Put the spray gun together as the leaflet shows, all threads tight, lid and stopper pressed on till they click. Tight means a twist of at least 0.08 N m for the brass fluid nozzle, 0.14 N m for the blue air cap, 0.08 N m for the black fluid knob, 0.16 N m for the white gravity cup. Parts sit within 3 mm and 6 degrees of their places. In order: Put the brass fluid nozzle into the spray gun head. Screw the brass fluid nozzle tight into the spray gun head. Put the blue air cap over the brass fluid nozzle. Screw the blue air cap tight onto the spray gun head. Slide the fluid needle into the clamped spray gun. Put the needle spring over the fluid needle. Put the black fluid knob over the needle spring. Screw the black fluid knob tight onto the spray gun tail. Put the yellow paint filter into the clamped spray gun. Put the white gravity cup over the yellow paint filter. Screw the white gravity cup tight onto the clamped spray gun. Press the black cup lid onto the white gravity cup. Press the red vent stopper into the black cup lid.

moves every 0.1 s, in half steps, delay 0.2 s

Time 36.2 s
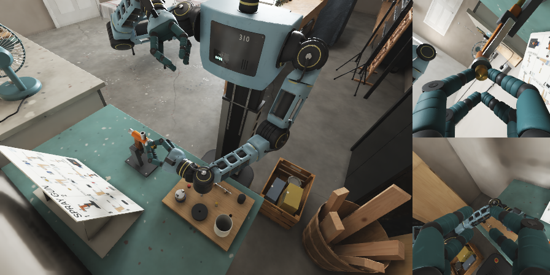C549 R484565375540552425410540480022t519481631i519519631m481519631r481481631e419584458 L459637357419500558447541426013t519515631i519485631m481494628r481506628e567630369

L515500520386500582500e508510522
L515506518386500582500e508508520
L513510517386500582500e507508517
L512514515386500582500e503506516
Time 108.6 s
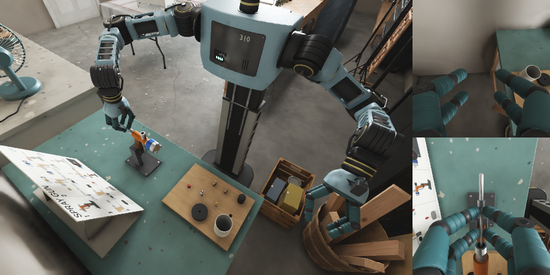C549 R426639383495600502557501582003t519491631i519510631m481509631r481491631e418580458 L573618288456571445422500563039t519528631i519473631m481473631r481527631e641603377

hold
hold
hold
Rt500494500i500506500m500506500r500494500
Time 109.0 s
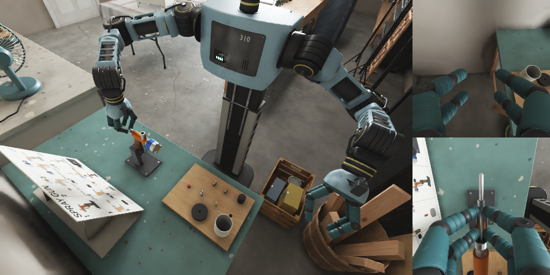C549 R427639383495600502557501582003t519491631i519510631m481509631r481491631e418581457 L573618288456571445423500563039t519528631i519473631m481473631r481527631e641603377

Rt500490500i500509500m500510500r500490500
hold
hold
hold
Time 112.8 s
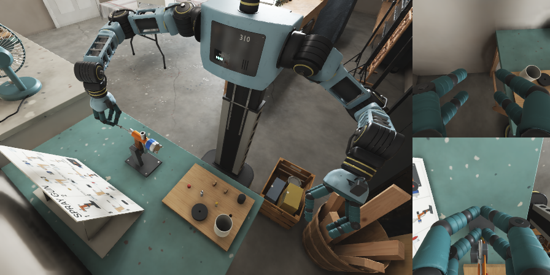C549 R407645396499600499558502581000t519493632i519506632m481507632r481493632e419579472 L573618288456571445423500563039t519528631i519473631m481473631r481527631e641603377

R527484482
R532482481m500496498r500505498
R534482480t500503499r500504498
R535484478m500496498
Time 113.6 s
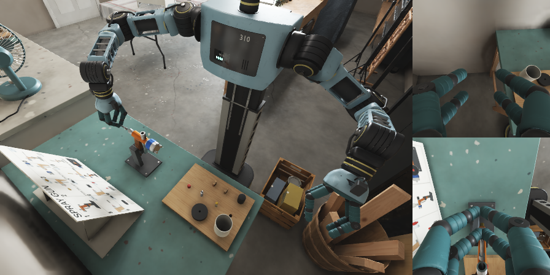C549 R417641389499600499558502581000t519492631i519505631m481506631r481496631e418580466 L573618288456571445422500563039t519528631i519473631m481473631r481527631e641603377

R530494480m500499498r500501498
R524496485t500503499
R521498488t500502499i500495498m500500499r500500499
R516498491
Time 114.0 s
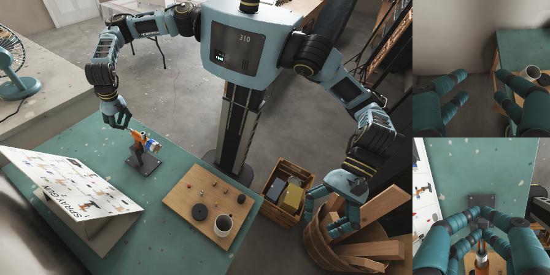C549 R423640385499600499558502581000t519492631i519505631m481506629r481495630e418581462 L573618288456571445422500563039t519528631i519473631m481473631r481527631e641603377

R510500495
Ri500496498m500501500r500499500
R504500501i500494498r500500499
hold
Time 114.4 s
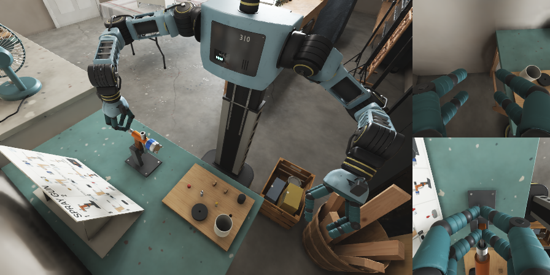C549 R424640384499600499558502581000t519492631i519505631m481507629r481495629e418581461 L573618288456571445423500563039t519528631i519473631m481473631r481527631e641603377

hold
Rr500501500
R499496502t500502499i500495498
R492486510t500498500i500501499m500505501r500495502
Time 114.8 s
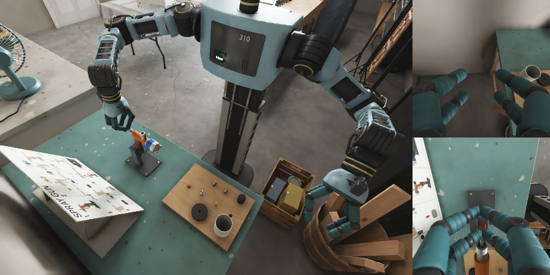C549 R425640384499600499558502581000t519492631i519504631m481508629r481494629e418581461 L573618288456571445423500563039t519528631i519473631m481473631r481527631e641603377

R488476517501496498500t500491500i500511500m500513502r500485502
R513472525497474497500t500486500i500518500m500519502r500479502
R549476531492448493500m500515501r500483501
R592488533488424492500m500508500r500491500e501488540
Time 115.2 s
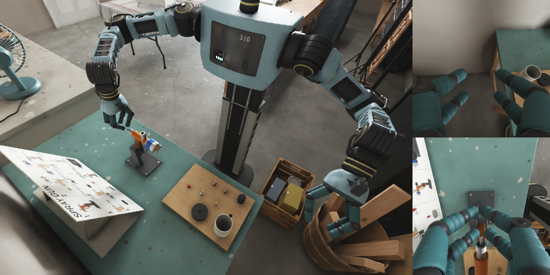C549 R424637386500600498554502584012t519484631i519512631m481518631r481483631e418580463 L573618288456571445423500563039t519528631i519473631m481473631r481527631e641603377

R621500530484408491500t500498500i500504500m500501500r500498500e503494530
R638508521482398490500r500501500e502502513
R643516508478394491500t500501500m500498500r500502500e502512494
R641522488475392494500m500498500r500502500
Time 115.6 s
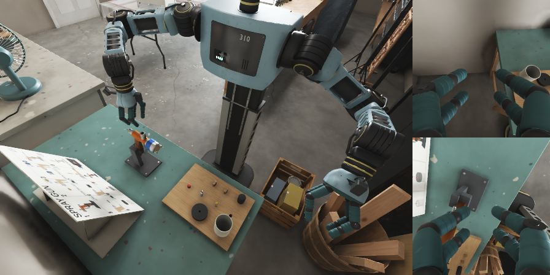C549 R443636390506599491507508599028t519478631i519522631m481525631r481475631e419578469 L573618288456571445423500563039t519528631i519473631m481473631r481527631e641603377

R639528470472392495500r500502500
R632532451469394498500m500498500
R627536437466396499500
R623538429463398503500i500499500r500501500
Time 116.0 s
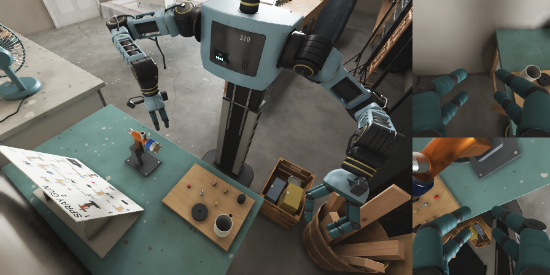C549 R469641384518597483440525576027t519478631i519522631m481523631r481477631e419584461 L573618288456571445422500563039t519528631i519473631m481473631r481527631e641603377

R618540424461400504500r500501500
R610540417458400507500m500499500r500502500e532536403
R599542406453400509500r500501500e541530404
R582546394449400513500
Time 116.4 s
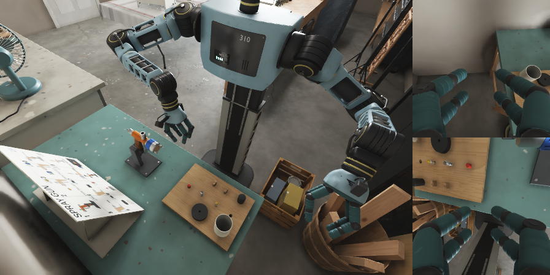C549 R487647372526593476410533529026t519478631i519521631m481522631r481478631e423592444 L573618288456571445422500563039t519528631i519473631m481473631r481527631e641603377

R566548385449400515500
R547548377446404516500
R535546375446410518500
R524546384450422517500
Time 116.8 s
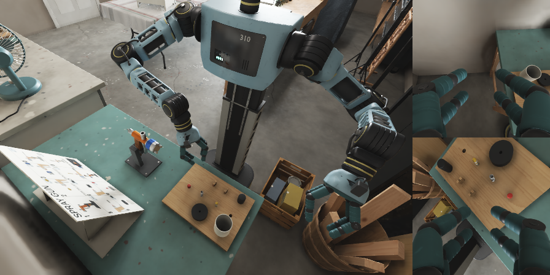C549 R501656349537587468412522457026t519478631i519521631m481521631r481479631e432596428 L573618288456571445422500563039t519528631i519473631m481473631r481527631e641603377

R520546403457436515500
R513544435470460509500
R510540465482480504500
R502526488
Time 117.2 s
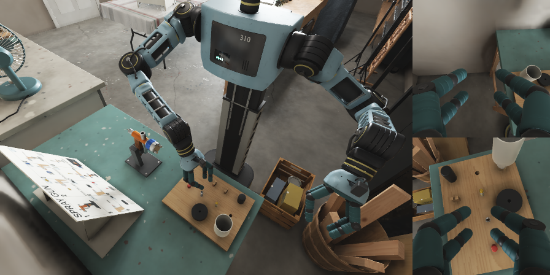C549 R505664334542583463431503428026t519478631i519521631m481521631r481479631e441599417 L573618288456571445422500563039t519528631i519473631m481473631r481527631e641603377

R501514498
hold
hold
hold
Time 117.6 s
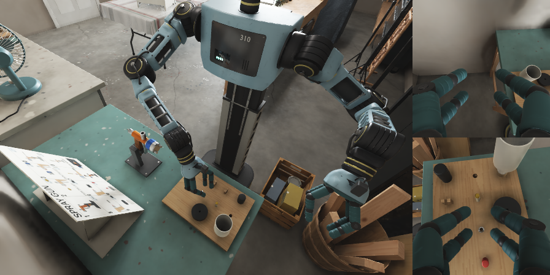C549 R505667332543582462433500426026t519478631i519521631m481521631r481479631e443600417 L573618288456571445422500563039t519528631i519473631m481473631r481527631e641603377

R501510503
R504522501
R504530501
R504532501
R502528501
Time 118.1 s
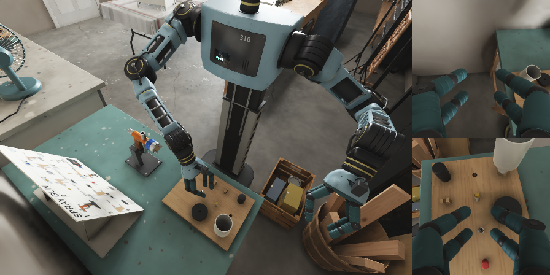C549 R505670332543582462433500426026t519478631i519521631m481521631r481479631e445602416 L573618288456571445422500563039t519528631i519473631m481473631r481527631e641603377

R503524499
R502516501
hold
hold
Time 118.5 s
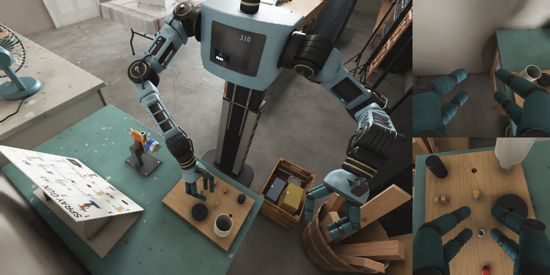C549 R506675332543582462433500426026t519478631i519521631m481521631r481479631e447604416 L573618288456571445422500563039t519528631i519473631m481473631r481527631e641603377

hold
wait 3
R497498503500498500500
hold
hold
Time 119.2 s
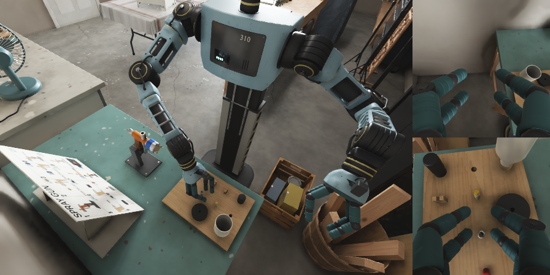C549 R506675332543582462433500426026t519478631i519521631m481521631r481479631e447604416 L573618288456571445423500563039t519528631i519473631m481473631r481527631e641603377

hold
Rt500505500i500495500m500495500r500505500
hold
Rt500505500i500495500m500495500r500505500
Rt500505500i500495500m500495500r500505500
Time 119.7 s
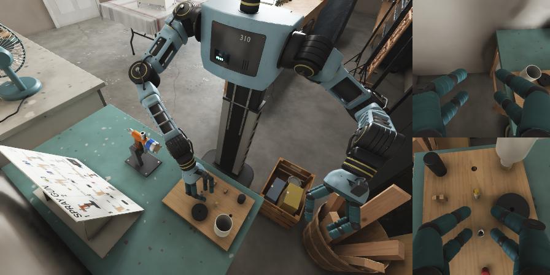C549 R506675332543582462434500425022t519481631i519519631m481519631r481481631e447604416 L573618288456571445423500563039t519528631i519473631m481473631r481527631e641603377

Rt500505500i500495500m500495500r500505500
Rt500505500i500495500m500495500r500505500
Rt500505500i500495500m500495500r500505500
Rt500505500i500495500m500495500r500505500
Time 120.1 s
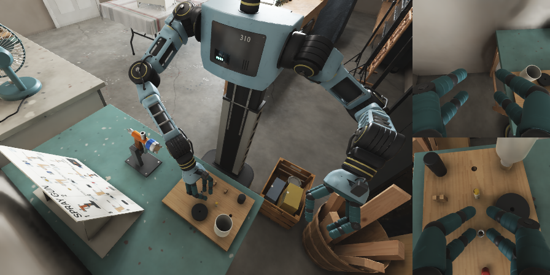C549 R506675332543582462434500425009t519488631i519513631m481513631r481487631e447604416 L573618288456571445423500563039t519528631i519473631m481473631r481527631e641603377

Rt500505500i500495500m500500499r500500499
Rt500505500i500495500m500500499r500500499
R499496502t500501499i500497499m500495498r500505498
R499480502t500503498i500493497m500490497r500511497
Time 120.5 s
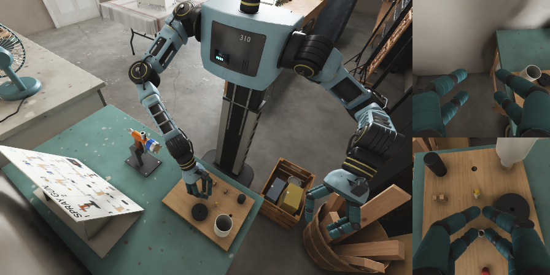C549 R506675332543582462434500425000t519493631i519508631m481512631r481487632e447604416 L573618288456571445423500563039t519528631i519473631m481473631r481527631e641603377

R499462502500502500500t500502498i500495497m500492498r500508498
R495444503501506498500t500501499i500497498
R491432503504512493500
R478412503511526485500
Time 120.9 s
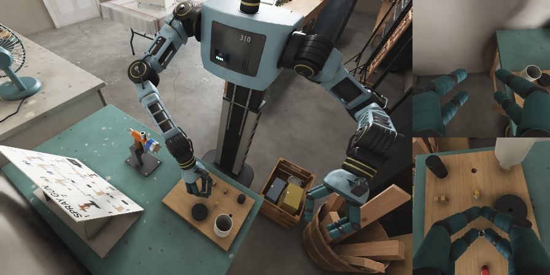C549 R506671332543582462433500426000t519493630i519506631m481511631r481489631e445602416 L573618288455571445423500563039t519528631i519473631m481473631r481527631e641603377

R467392504518540477500
R456372504523552468500
R450358504527558463500
R448354506530560461500
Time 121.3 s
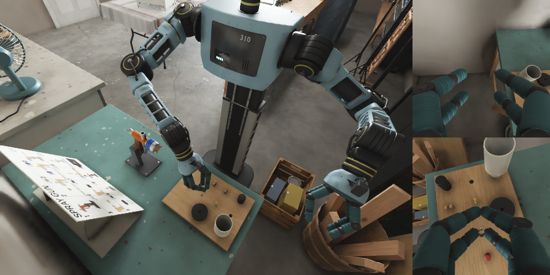C549 R502655332544581460422512439000t519493630i519506630m481511631r481489631e438596419 L573618288455571445423500563039t519528631i519473631m481473631r481527631e641603377

R442354508532562460500
R431360517534564456500
R417372527537568451500
R398398546538568449500
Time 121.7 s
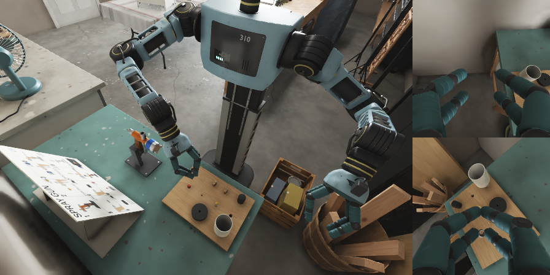C549 R492630332547577457412540475000t519493630i519506630m481511631r481489631e430587425 L573618288455571445423500563039t519528631i519473631m481473631r481527631e641603377

R384424563540568448500e452470594
R373454576540564450500e458480608
R369476583537560451500
R367492588537556453500
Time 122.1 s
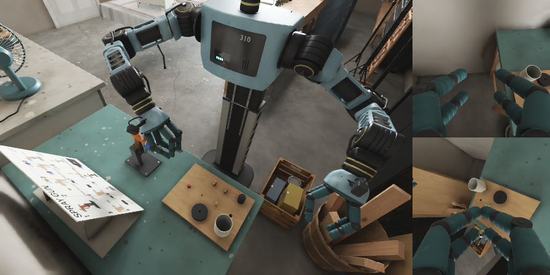C549 R474613340551572454427565521000t519493630i519506630m481511631r481489631e421582441 L573618288455571445423500563039t519528631i519473631m481473631r481527631e641603377

R367500588536554455500
R367500588538554456500
R367502588539552454500
R370514592542554451500
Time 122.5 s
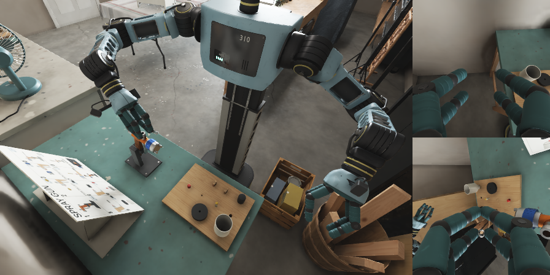C549 R451611355554568451460573556000t519493630i519506630m481511631r481489631e418581461 L573618288455571445423500563039t519528631i519473631m481473631r481527631e641603377

R376530594542554449500
R391558594543556447500
R410582592546554446500
R433608587545552448500
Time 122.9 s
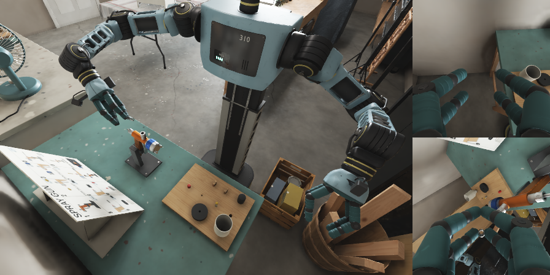C549 R429614370558563448503561579000t519493630i519506630m481511631r481489631e419579474 L573618288455571445423500563039t519528631i519473631m481473631r481527631e641603377

R453618579542548451500
R470612564537540460500
R484594547530532468500
R506562521520520479500
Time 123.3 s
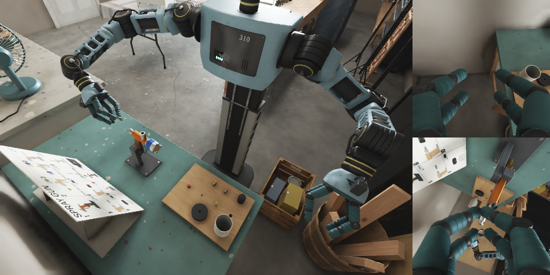C549 R418633385561558446544532584000t519493630i519506630m481511631r481489631e421581479 L573618288456571445423500563039t519528631i519473631m481473631r481527631e641603377

R522532499510512489500
R522510491
hold
R506500500
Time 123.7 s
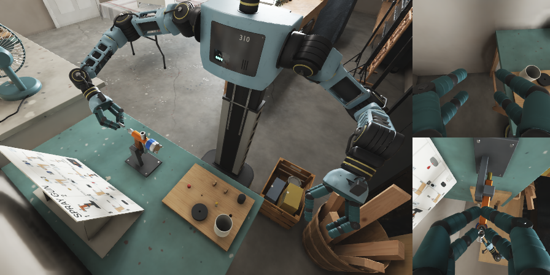C549 R418643388562556445558516580000t519493630i519506630m481511631r481489631e422583479 L573618288456571445423500563039t519528631i519473631m481473631r481527631e641603377

hold
hold
hold
hold
R502498501
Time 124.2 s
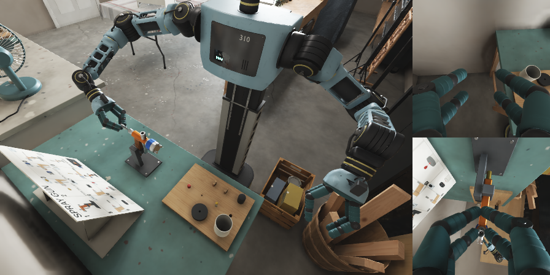C549 R419643387561556445558516580000t519493630i519506630m481511631r481489631e422583479 L573618288456571445423500563039t519528631i519473631m481473631r481527631e641603377

hold
R504498501
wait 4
R503500499
R503500497498498499500
R508500496
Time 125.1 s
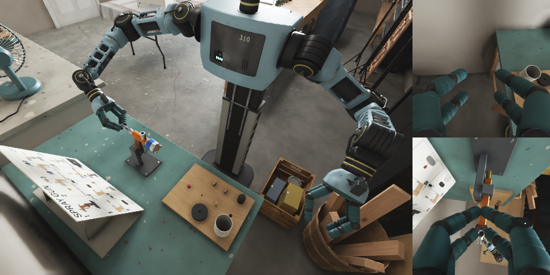C549 R420643387561556445558516580000t519493630i519506630m481511631r481489631e422583479 L573618288456571445423500563039t519528631i519473631m481473631r481527631e641603377

R510498495e496494492
R513498494e497494495
R513498494500500500500
R513500494
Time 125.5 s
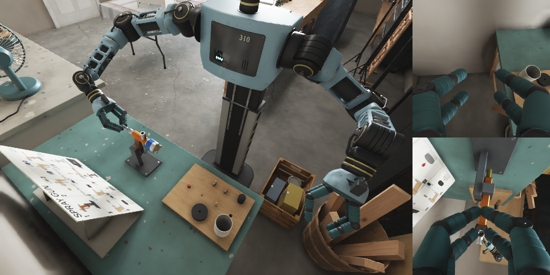C549 R421643386562556445557516580000t519493630i519506630m481511631r481489631e421583478 L573618288456571445423500563039t519528631i519473631m481473631r481527631e641603377

R513500494
R509498497
hold
hold
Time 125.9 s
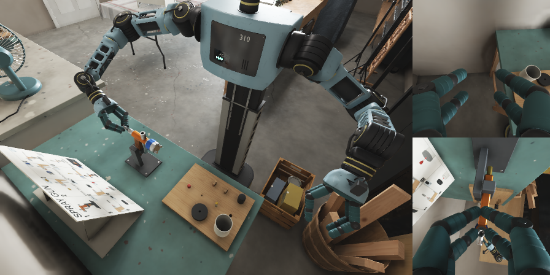C549 R423643385562555445557516580000t519493630i519506630m481511631r481489631e421583478 L573618288456571445423500563039t519528631i519473631m481473631r481527631e641603377

hold
hold
R502500501
hold
R503498499
